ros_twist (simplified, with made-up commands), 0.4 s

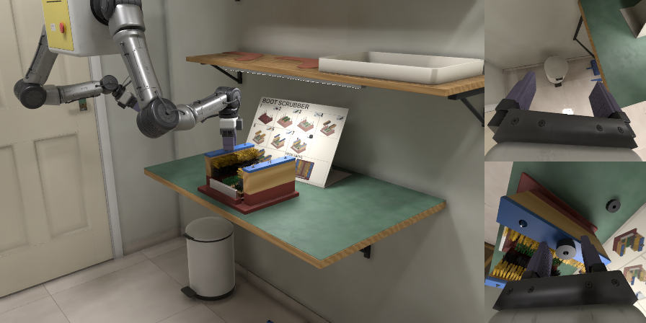R 358 -337 155, 1 0 -100, 70 72 1, 50. L 318 287 205, 72 -26 -65, -35 -94 0, 92. Base. Camera -617 -1698 638, 57 76 -31, 79 -61 -3

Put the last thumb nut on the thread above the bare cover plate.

right_twist: {linear: {x: 0.001, y: 0.004, z: 0.005}, angular: {x: -0.01, y: 0.01, z: 0.03}}
right_gripper: {position: 0.050}
left_twist: {linear: {x: 0.000, y: 0.000, z: 0.000}, angular: {x: 0.00, y: 0.00, z: 0.00}}
left_gripper: {position: 0.092}
cmd_vel: {linear: {x: 0.000, y: 0.000}, angular: {z: 0.000}}
